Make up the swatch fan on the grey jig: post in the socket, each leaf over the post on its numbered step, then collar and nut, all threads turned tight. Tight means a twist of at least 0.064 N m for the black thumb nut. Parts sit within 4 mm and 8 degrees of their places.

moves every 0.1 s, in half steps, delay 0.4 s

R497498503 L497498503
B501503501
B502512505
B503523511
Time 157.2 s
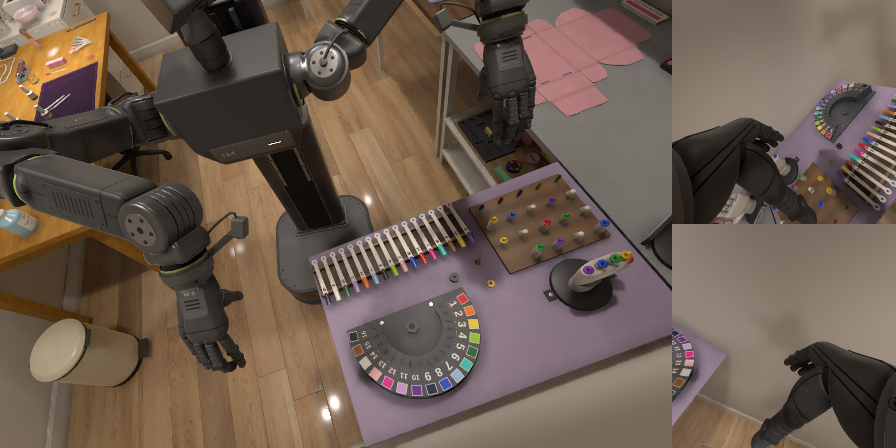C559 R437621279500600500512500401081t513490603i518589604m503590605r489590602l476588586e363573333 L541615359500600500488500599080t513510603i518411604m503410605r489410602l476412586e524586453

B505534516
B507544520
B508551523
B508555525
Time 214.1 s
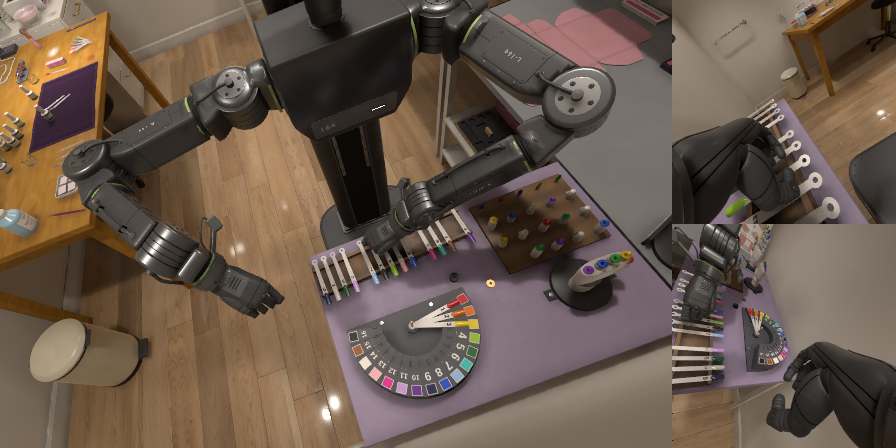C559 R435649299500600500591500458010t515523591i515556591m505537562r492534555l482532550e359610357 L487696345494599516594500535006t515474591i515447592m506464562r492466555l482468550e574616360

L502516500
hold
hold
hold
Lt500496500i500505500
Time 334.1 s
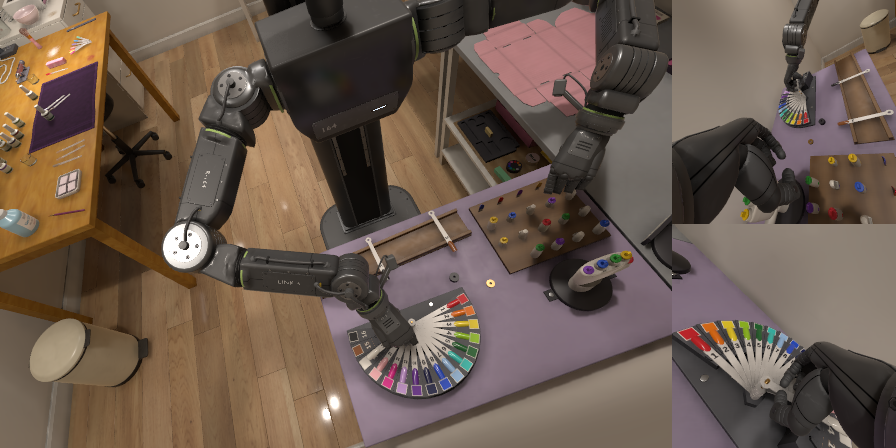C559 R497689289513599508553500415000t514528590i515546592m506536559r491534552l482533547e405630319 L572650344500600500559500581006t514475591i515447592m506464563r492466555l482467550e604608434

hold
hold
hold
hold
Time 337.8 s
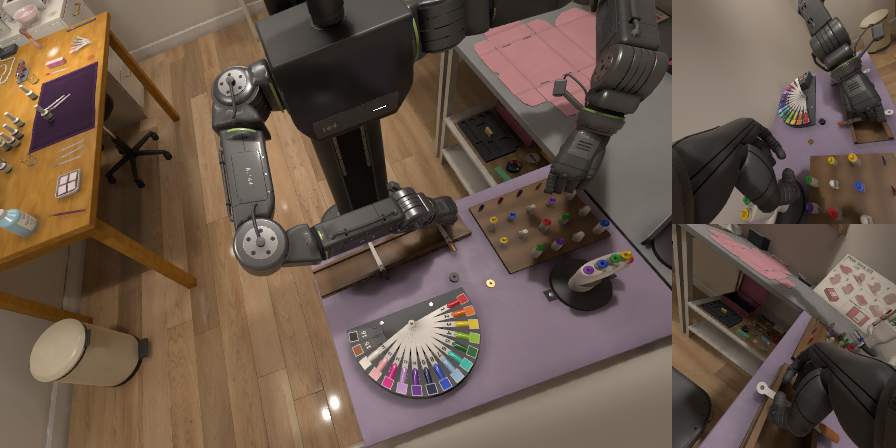C559 R523695358494598516594501535006t515526591i515553592m506536562r491534555l482533550e438631316 L572650344500600500559500581006t514475591i515447592m506464563r492466555l482467550e604608434

hold
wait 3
R496504499
R497510497500498500500
R497514497
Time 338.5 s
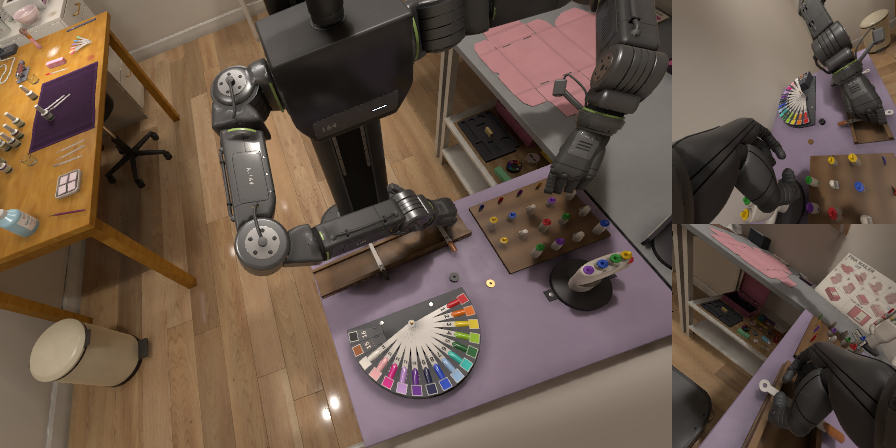C559 R523696358494598516594500535006t515526591i515553592m506536562r491534555l482533550e438631317 L572650344500600500559500581006t514475591i515447592m506464563r492466555l482467550e604608434

R499514498
R498510500
hold
hold
Rt500502500i500497500
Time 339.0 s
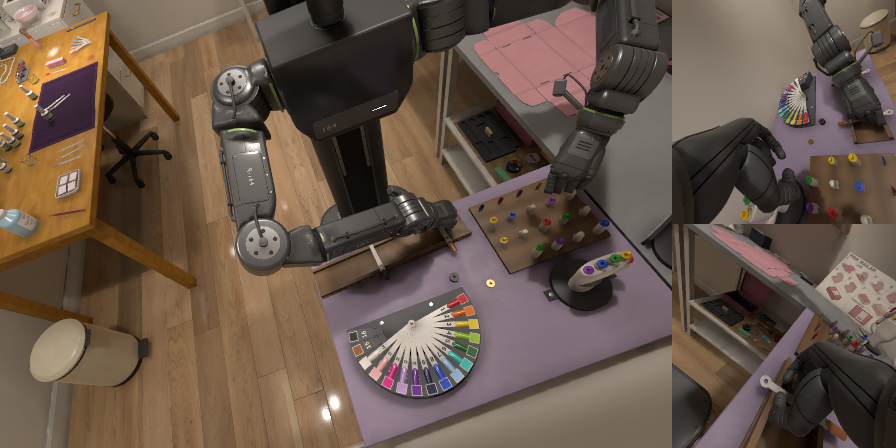C559 R523698358493598516594500535006t515526591i515553592m506536562r491534555l482533550e438632317 L572650344500600500559500581006t514475591i515447592m506464563r492466555l482467550e604608434

Rt500504500i501495500
Rt500504500
Rt500503500i501495500
Rt500502500i500495500
Rt500498500i499500500
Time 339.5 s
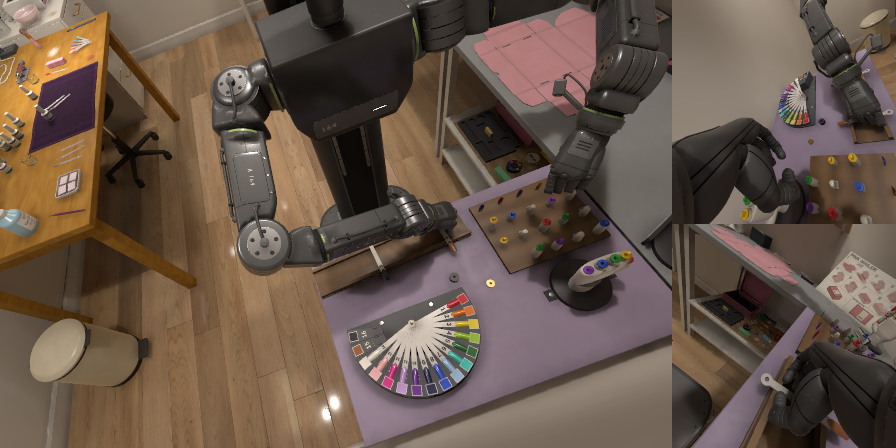C559 R523699357493598516594500535004t515527591i515552592m506536562r491534555l482533550e438633317 L572650344500600500559500581006t514475591i515447592m506464563r492466555l482467550e604608434

Rt500501499i500499499m500500499r500500499l500500499
Rt500501498m500500498r500500498
Rt500503499i500497499l501500498
R498494501m500500498r500500498
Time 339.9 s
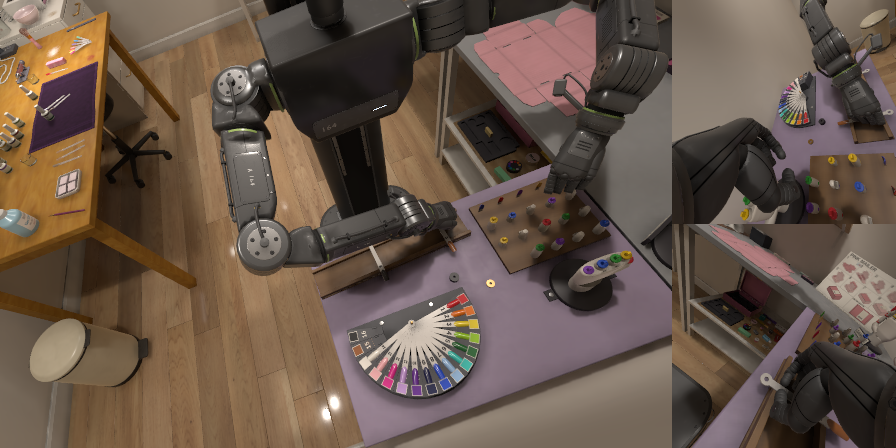C559 R523699357493598516594500535000t514529591i515547592m506536562r491534555l482533550e438633317 L572650344500600500559500581006t514475591i515447592m506464563r492466555l482467550e604608434

R498488501m500500498r500500498
R498484501l500501499
R498482501
hold
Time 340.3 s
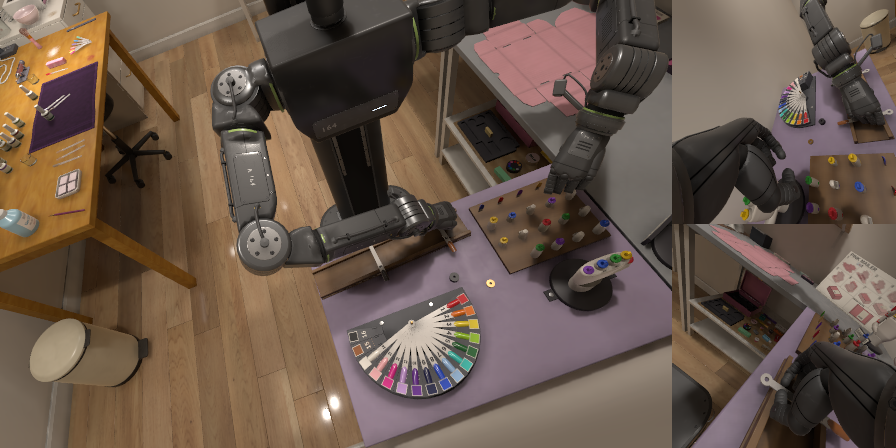C559 R523699357493598516594500535000t514529590i515547591m506536560r491534554l482533548e438633317 L572650344500600500559500581006t514475591i515447592m506464563r492466555l482467550e604608434

hold
hold
hold
R498488501
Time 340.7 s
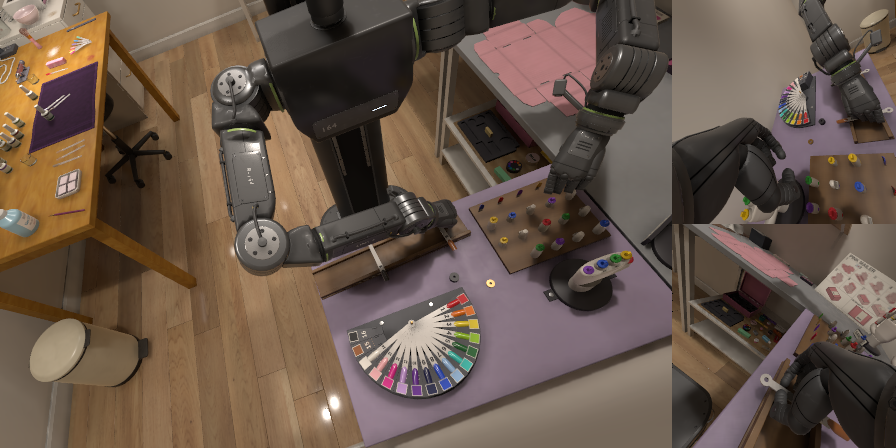C559 R523697357493598516594500535000t514529591i515547592m506536559r492534552l482534547e438632317 L572650344500600500559500581006t514475591i515447592m506464563r492466555l482467550e604608434

R498474501
R495450495500504500500
R492434483500512500500
R478438455500532500500
R466454425500550500500
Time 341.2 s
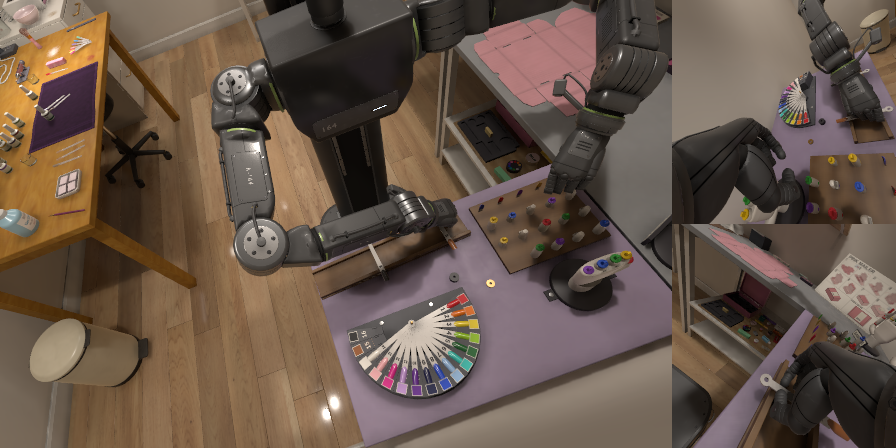C559 R523695357493598516594500535000t514529591i515547592m506536559r492534552l482534547e438631316 L572650344500600500559500581006t514475591i515447592m506464563r492466555l482467550e604608434

R455474402500566500500
R451488392498572500500e415494503
R450498390498574500500
R452500391498574501500
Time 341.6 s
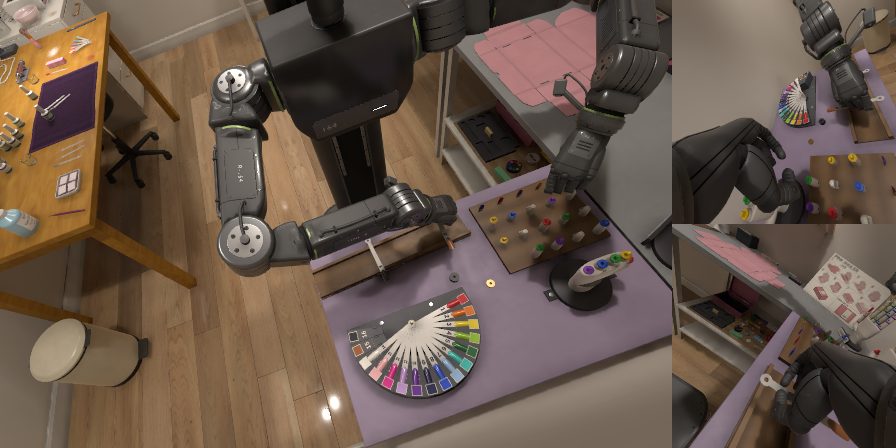C559 R521685353495599517597501524000t514529591i515547592m506536559r492534552l482534547e434626315 L572650344500600500559500581006t514475591i515447592m506464563r492466555l482467550e604608434

R452500389498574501500
R450500388498576501500
R450500388496576501500
R450500388496576501500e468508510
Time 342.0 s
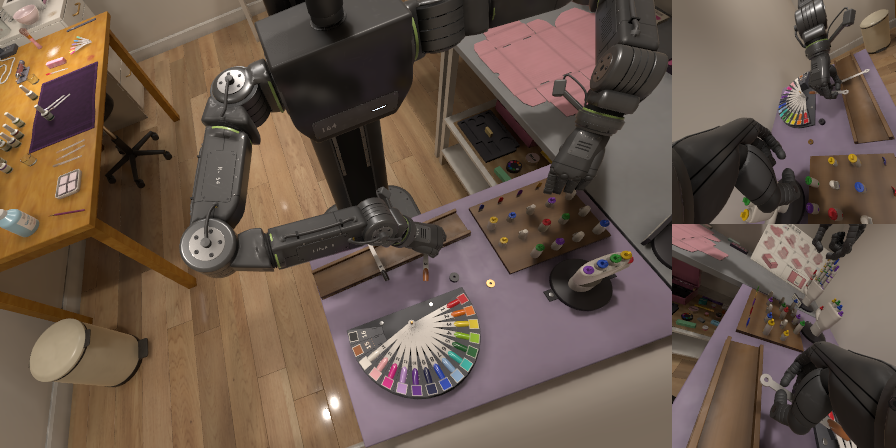C559 R512683331503599516597501476000t514529591i515547592m506536559r492534552l482534547e415625315 L572650344500600500559500581006t514475591i515447592m506464563r492466555l482467550e604608434

R452500391496574501500
R455500395496572499500
R458502407498564500500
R464506423498554501500
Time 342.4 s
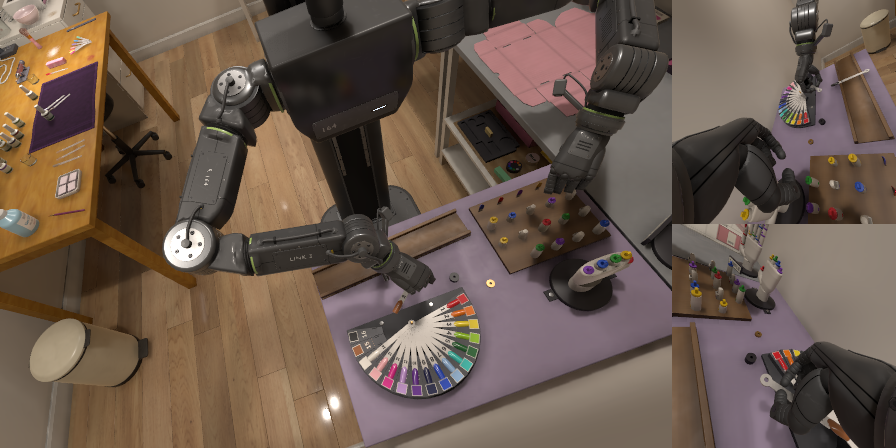C559 R504683311509599512576501435000t514529591i515547592m506536559r492534552l482534547e407627318 L572650344500600500559500581006t514475591i515447592m506464563r492466555l482467550e604608434

R476514448498536501500
R488520474498520501500
R496518493
hold
